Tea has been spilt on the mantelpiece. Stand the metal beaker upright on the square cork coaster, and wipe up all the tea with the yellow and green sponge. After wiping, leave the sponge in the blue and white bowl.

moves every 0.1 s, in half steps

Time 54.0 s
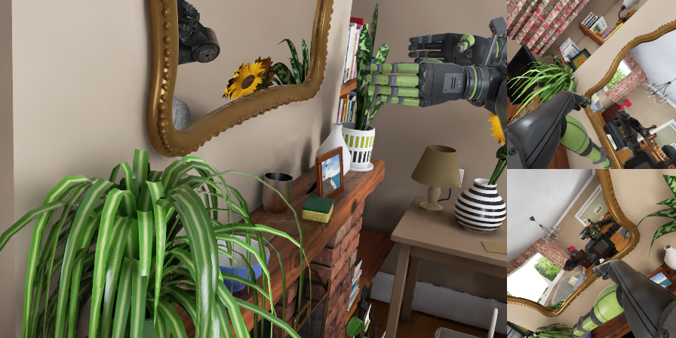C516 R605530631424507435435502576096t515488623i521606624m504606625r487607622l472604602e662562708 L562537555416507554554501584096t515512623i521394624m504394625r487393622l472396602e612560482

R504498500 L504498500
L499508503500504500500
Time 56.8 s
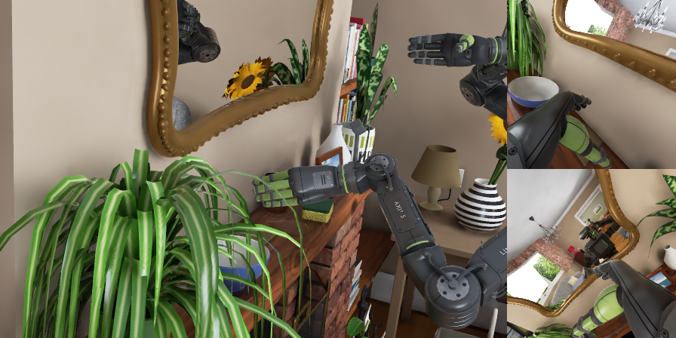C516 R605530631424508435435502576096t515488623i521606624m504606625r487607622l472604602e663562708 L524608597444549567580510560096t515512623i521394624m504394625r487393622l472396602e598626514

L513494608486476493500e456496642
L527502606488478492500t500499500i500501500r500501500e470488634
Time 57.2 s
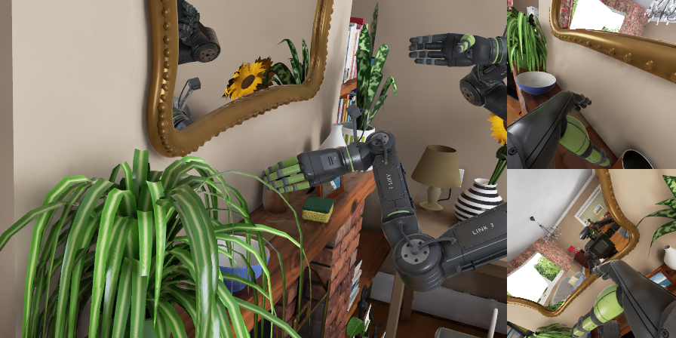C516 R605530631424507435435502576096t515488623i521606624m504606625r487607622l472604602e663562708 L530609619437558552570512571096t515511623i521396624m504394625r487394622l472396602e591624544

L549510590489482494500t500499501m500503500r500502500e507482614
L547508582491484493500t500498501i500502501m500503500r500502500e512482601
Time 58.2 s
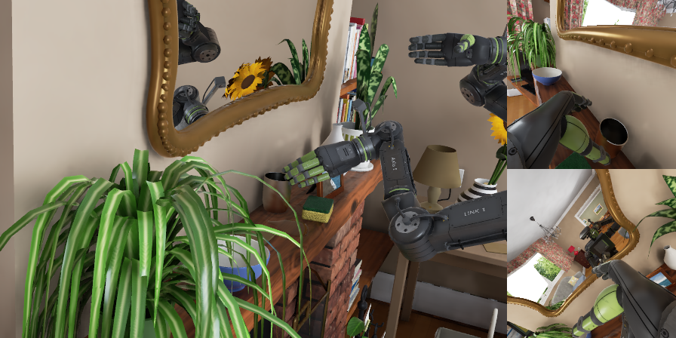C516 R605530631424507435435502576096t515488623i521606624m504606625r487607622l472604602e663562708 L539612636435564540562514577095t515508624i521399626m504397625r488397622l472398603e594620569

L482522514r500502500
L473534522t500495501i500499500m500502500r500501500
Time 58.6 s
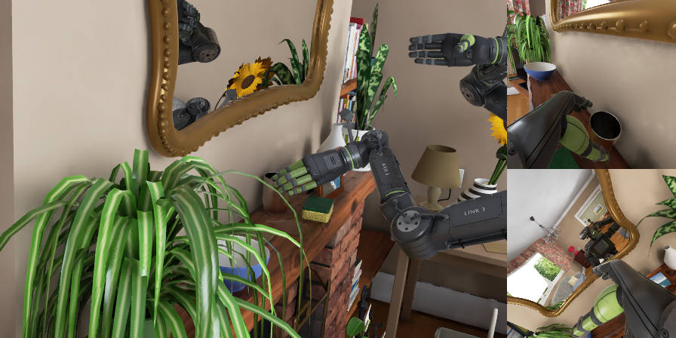C516 R605530631424507435435502576096t515488623i521606624m504606625r487607622l472604602e663562708 L532621642435565540562514577089t515505625i521402627m504400625r488400622l472400605e596620572

L471526525t500499500i500499499m500503500r500503500l500502501
L477514518m500502500e500482515
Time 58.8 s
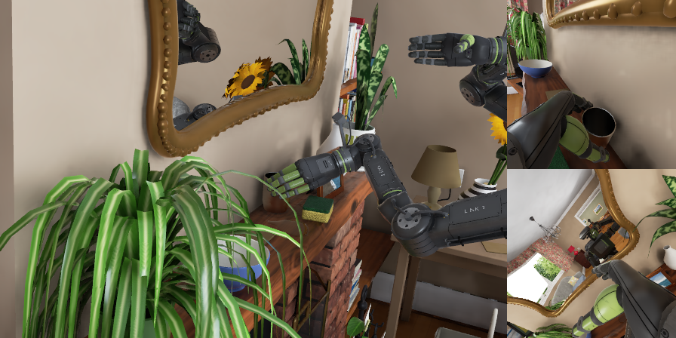C516 R605530631424507435435502576096t515488623i521606624m504606625r487607622l472604602e663562708 L529623645435565540562514577087t515505624i521405627m504401625r488401622l472401605e597620575

L483508511t500493500i500502498m500507500r500507500l501506503e495480509
L491504504t500489500i500492498m500512500r500512500l501508503e493484505
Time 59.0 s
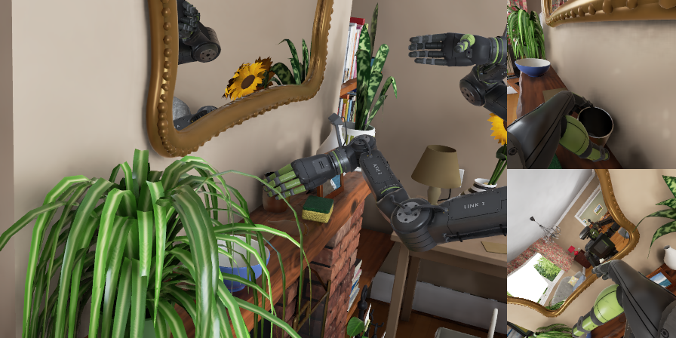C516 R605530631424507435435502576096t515488623i521606624m504606625r487607622l472604602e663562708 L528624646435564540562514577080t516501625i521406627m504405625r488405622l472404607e596617576

L498502501t500489500m500512500r500512500l500508503e494490500
Lt500499500i500498499m500501500r500502500l500502501
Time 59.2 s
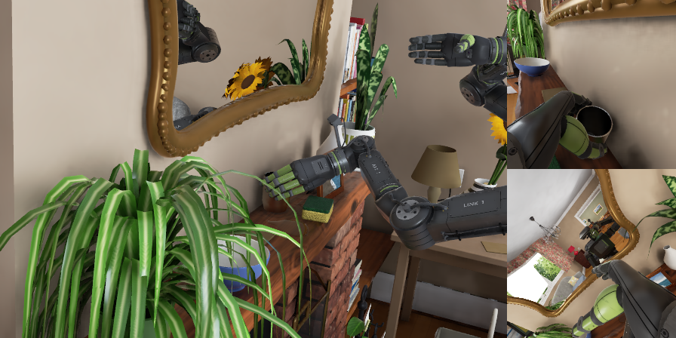C516 R605530631424507435435502576096t515488623i521606624m504606625r487607622l472604602e663562708 L527625647435564540562514577075t516495625i521397625m504413625r488413622l472409608e596616576

Lt500494500i500510501m500499500r500499500l500501501
Lt500485500i500514501m500502500r500499500
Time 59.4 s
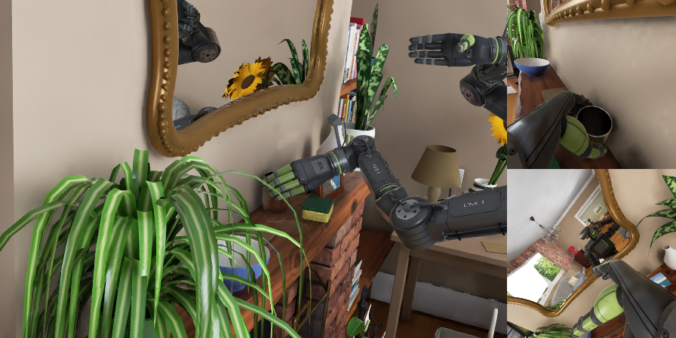C516 R605530631424507435435502576096t515488623i521606624m504606625r487607622l472604602e663562708 L527625647435564540562514577070t515493625i521405626m504411625r488411622l472409609e595616576

Lt501479499i500513501m500506500
hold
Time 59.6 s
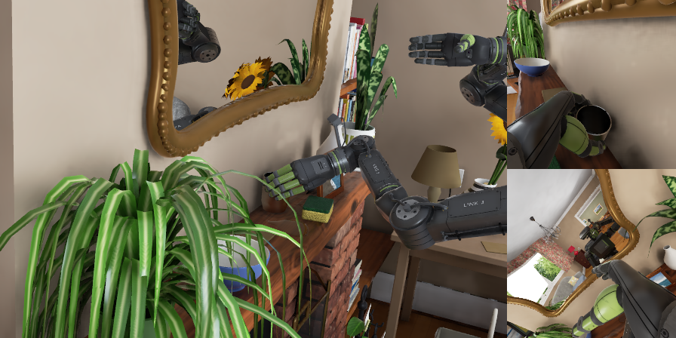C516 R605530631424507435435502576096t515488623i521606624m504606625r487607622l472604602e663562708 L527625647435564540562514577065t516490625i521409626m504411625r488412622l473410609e595616576

Lt501482498i500510500m500509499r500503500l500503500
L502496495m500510499
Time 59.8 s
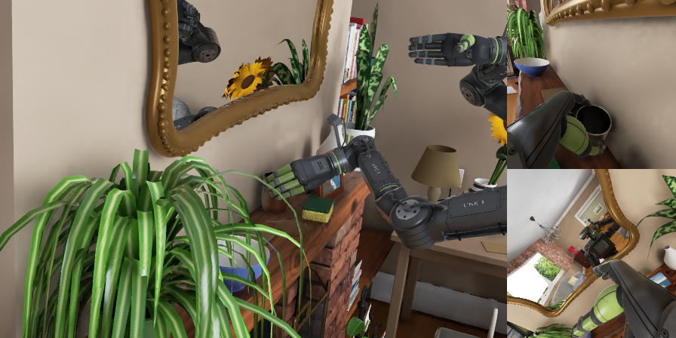C516 R605530631424507435435502576096t515488623i521606624m504606625r487607622l472604602e663562708 L527625647435564540562514577064t516490625i521410626m504411625r488413622l473412609e595616576

L502494495t500481498i500510500r500503500l500503500
Lr500502500
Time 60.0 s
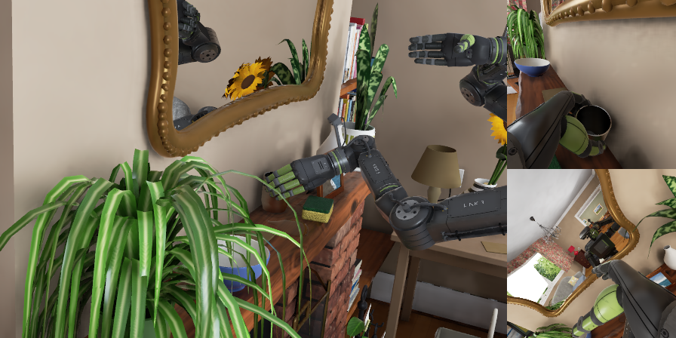C516 R605530631424507435435502576096t515488623i521606624m504606625r487607622l472604602e663562708 L527624646435565540562514577064t515490625i521411626m504412625r488414622l473413609e595616575

hold
hold
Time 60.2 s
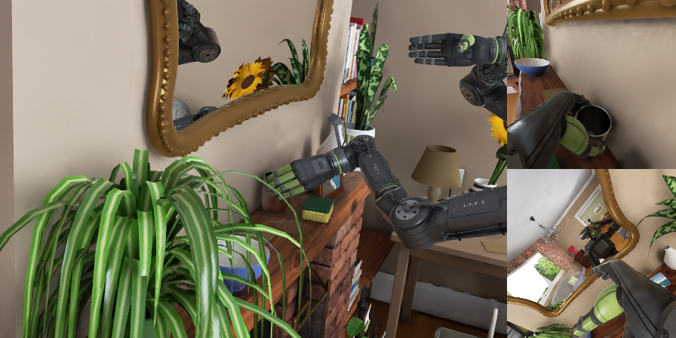C516 R605530631424507435435502576096t515488623i521606624m504606625r487607622l472604602e663562708 L527624646435564540562514577064t515490625i521411626m504412625r488415622l473414609e595616576

L505478496
L506458489
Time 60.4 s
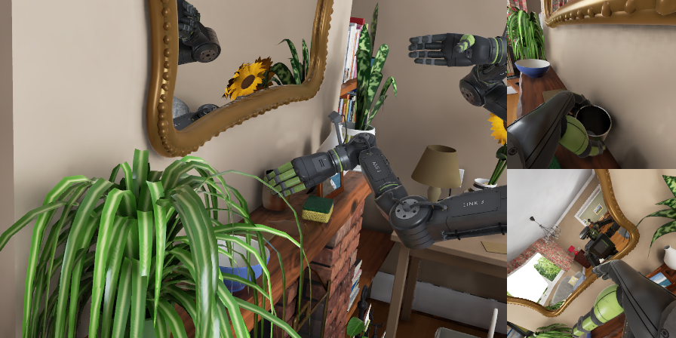C516 R605530631424507435435502576096t515488623i521606624m504606625r487607622l472604602e663562708 L528621646435564540562514577064t515490625i521411626m504412625r488415622l473414609e595616576

L498452464500504500500
L486460435500510500500
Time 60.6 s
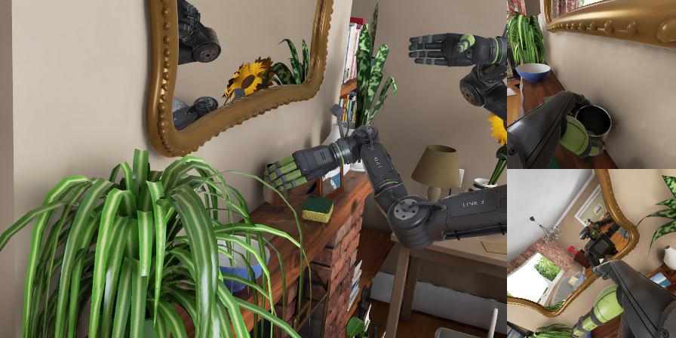C516 R605530632424507435435502576096t515488623i521606624m504606625r487607622l472604602e663562708 L527617642436565542563514576064t515490625i521411626m504412625r488415622l473414609e593615573

L471474410500512500500e470510408
L464486400500514500500e476512395
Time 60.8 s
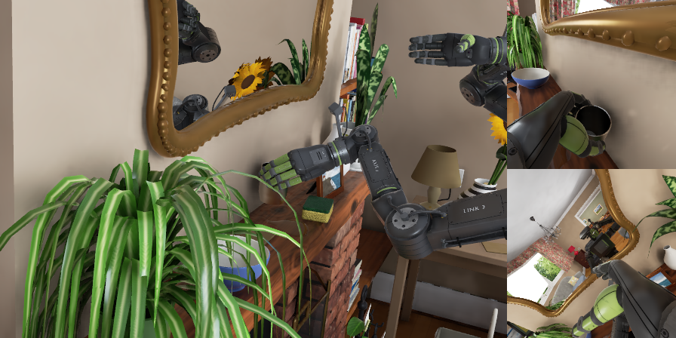C516 R605530631424507435435502576096t515488623i521606624m504606625r487607622l472604602e662562708 L524615631438565545567514573064t515490625i521411626m504412625r488415622l473414609e590616563

L461490397500516500500e482510390
L463492396500516500500t502480497i500508500e491508391
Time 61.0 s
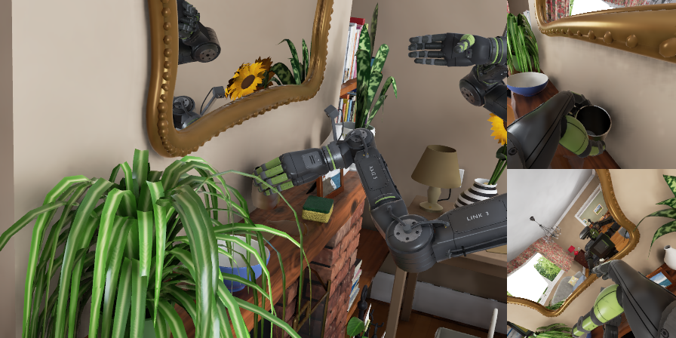C516 R605530631424507435435502576096t515488623i521606624m504606625r487607622l472604602e662562708 L519614620441565548572514568064t515490625i521411626m504412625r488415622l473414609e588618551

L463492396500516500500e498504392
L464492400501516502500e504500396
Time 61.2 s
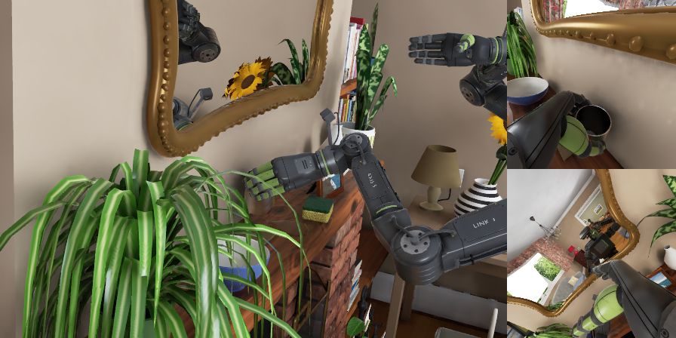C516 R605530631424507435435502576096t515488623i521606624m504606625r487607622l472604602e663562708 L515613609444565552576514564064t515490625i521411626m504412625r488415622l473414609e588618539

L469502411501512502500e510500409
L476516428500510500500t501482498i500507500
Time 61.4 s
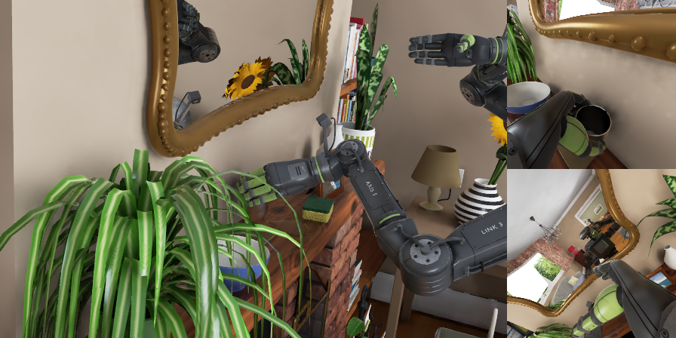C516 R605530631424508435435502576096t515488623i521606624m504606625r487607622l472604602e663562708 L512615600446564555578514560064t516490625i521411626m504412625r488415622l473414609e589618528

L487526460t501483498m500508499
L497530488t501484498i500506500
